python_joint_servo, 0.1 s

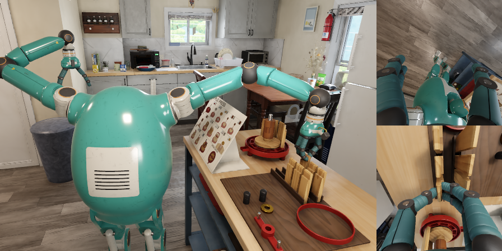R joints 125 92 94 77 63 77 -62, -94 -735 149, 0 0 -100, -20 98 0, 4, tips 0 -10 145, 12 10 147, -12 11 146. L joints 124 99 -73 115 -55 110 0, 323 323 339, 0 0 -100, 64 -77 0, 126, tips 0 75 145, 12 -74 147, -12 -74 147. Torso joints 466. Base. Camera -942 -246 605, 93 -2 -36, -2 -100 1
right.servo_j([2.178, 1.606, 1.636, 1.338, 1.106, 1.342, -1.082])
right.gripper.move(0.004)
right.move_thumb(0.000, -0.010, 0.145)
right.move_index(0.012, 0.010, 0.147)
right.move_middle(-0.012, 0.011, 0.146)
left.servo_j([2.157, 1.720, -1.266, 2.011, -0.959, 1.925, 0.004])
left.gripper.move(0.126)
left.move_thumb(0.000, 0.075, 0.145)
left.move_index(0.012, -0.074, 0.147)
left.move_middle(-0.012, -0.074, 0.147)
torso.move(0.466)
base.move(0.000, 0.000, 0.000)

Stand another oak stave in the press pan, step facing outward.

right.servo_j([2.178, 1.585, 1.573, 1.324, 1.120, 1.412, -1.111])
right.gripper.move(0.000)
right.move_thumb(0.000, 0.017, 0.129)
right.move_index(0.012, -0.013, 0.135)
right.move_middle(-0.012, -0.010, 0.135)
